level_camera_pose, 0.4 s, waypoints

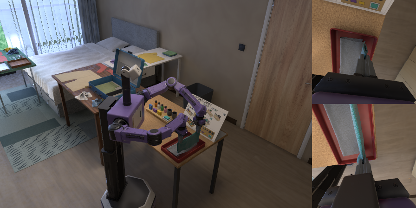R 199 1220 1491, 0 100 0, 65 0 -76, 4. L 358 1220 1625, 0 100 0, 65 0 -76, 4. Base. Camera 2207, 0 51 86, 100 -1 0
R550805623500600500565500424004 L589805656500600500565500424004 B500500500

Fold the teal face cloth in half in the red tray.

R550807623500600499565500424000 L590807656500600500565500424000
